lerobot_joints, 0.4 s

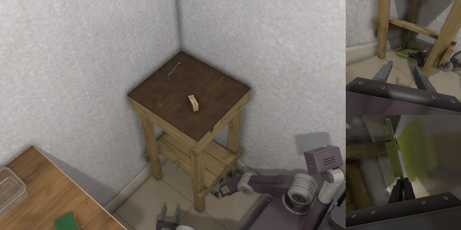R joints -12 115 37 -151 47 76, 684 -146 49, 94 -16 -31, -31 4 -95, 7. L joints 28 83 76 87 72 22, 554 169 188, 51 -81 -31, -85 -53 0, 60. Torso joints 25. Camera -143 733 2053, 47 -43 -77, -74 -66 -8
{"right_j1.pos": -12.4, "right_j2.pos": 115.4, "right_j3.pos": 37.3, "right_j4.pos": -150.9, "right_j5.pos": 47.2, "right_j6.pos": 75.6, "right_grip.pos": 7, "left_j1.pos": 28.0, "left_j2.pos": 83.3, "left_j3.pos": 75.7, "left_j4.pos": 87.2, "left_j5.pos": 71.9, "left_j6.pos": 22.1, "left_grip.pos": 54, "t1.pos": 25.0}

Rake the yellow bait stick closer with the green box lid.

{"right_j1.pos": -12.2, "right_j2.pos": 114.5, "right_j3.pos": 37.6, "right_j4.pos": -150.8, "right_j5.pos": 46.5, "right_j6.pos": 75.3, "right_grip.pos": 5, "left_j1.pos": 28.0, "left_j2.pos": 83.3, "left_j3.pos": 75.7, "left_j4.pos": 87.2, "left_j5.pos": 71.9, "left_j6.pos": 22.0, "left_grip.pos": 54, "t1.pos": 25.0}
